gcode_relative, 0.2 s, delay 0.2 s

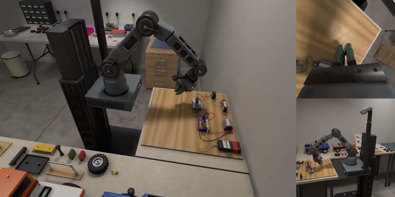R 444 -3 99, -49 0 -87, -60 72 34, 10. Base. Camera 428 -839 707, -15 76 -63, 98 19 -1

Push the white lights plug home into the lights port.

G91 G1 X15.9 Y-7.4 Z1.7 A4.5 B-4.8 C5.1 S0.0
